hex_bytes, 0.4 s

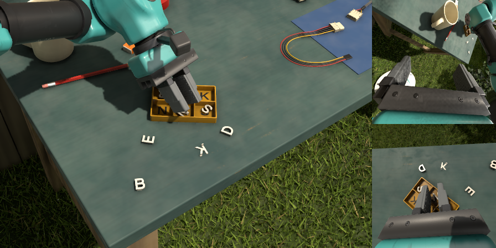R 17 567 511, 50 70 -51, -71 -1 -70, 18. L -450 418 593, 65 75 12, 65 -46 -60, 94. Camera 606, 3 78 63, 100 -3 0

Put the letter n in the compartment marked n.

7E480B82D7EA800812FAD800800800800800800000
